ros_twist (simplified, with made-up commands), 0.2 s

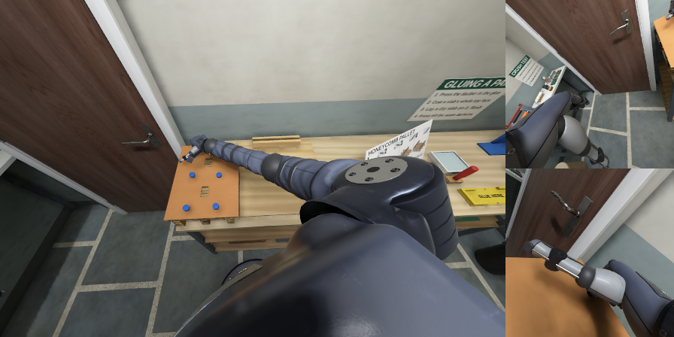R 738 -169 90, 32 3 -95, 94 10 32, 8, tips 123 19 41, 21 42 64, 5 41 62, -10 38 59, -21 38 54. L 376 420 300, 0 0 -100, -100 0 0, 96, tips 15 12 123, 21 -106 124, 4 -106 125, -13 -107 122, -28 -104 102. Base. Head -38 55. Camera 101 -44 767, 45 -35 -82, -61 -79 0

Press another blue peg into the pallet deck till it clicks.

right_twist: {linear: {x: -0.001, y: -0.001, z: -0.009}, angular: {x: 0.00, y: 0.00, z: 0.00}}
right_gripper: {position: 0.007}
right_thumb: {thumb_x: 0.000, thumb_y: 0.000, thumb_z: 0.000}
right_index: {index_x: 0.000, index_y: 0.006, index_z: -0.002}
right_middle: {middle_x: 0.000, middle_y: -0.009, middle_z: 0.008}
right_ring: {ring_x: 0.000, ring_y: 0.000, ring_z: 0.000}
right_little: {little_x: 0.000, little_y: 0.000, little_z: 0.000}
left_twist: {linear: {x: 0.000, y: 0.000, z: 0.000}, angular: {x: 0.00, y: 0.00, z: 0.00}}
left_gripper: {position: 0.096}
left_thumb: {thumb_x: 0.000, thumb_y: 0.000, thumb_z: 0.000}
left_index: {index_x: 0.000, index_y: 0.000, index_z: 0.000}
left_middle: {middle_x: 0.000, middle_y: 0.000, middle_z: 0.000}
left_ring: {ring_x: 0.000, ring_y: 0.000, ring_z: 0.000}
left_little: {little_x: 0.000, little_y: 0.000, little_z: 0.000}
cmd_vel: {linear: {x: 0.000, y: 0.000}, angular: {z: 0.00}}
head: {pan: 0.00, tilt: 0.00}
